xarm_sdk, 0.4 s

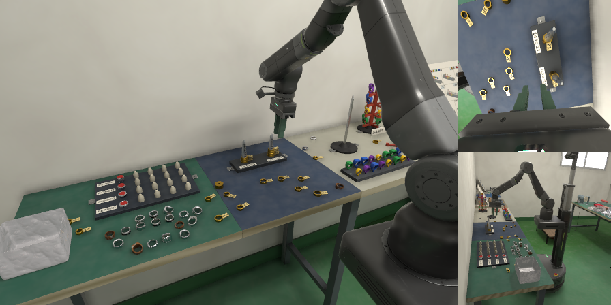R 615 84 945, 1 9 -100, 100 -1 1, 24. Base. Camera -235 500 1358, 86 -23 -47, -27 -96 -3
arm.set_servo_cartesian([615.0, 84.5, 944.8, 179.6, -5.0, 89.5])
arm.set_gripper_position(184)
base.move(0.0, 0.0, 0.0)

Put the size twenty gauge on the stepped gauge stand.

arm.set_servo_cartesian([553.0, 128.9, 886.6, 179.9, -5.2, 83.4])
base.move(0.0, 0.2, 0.0)
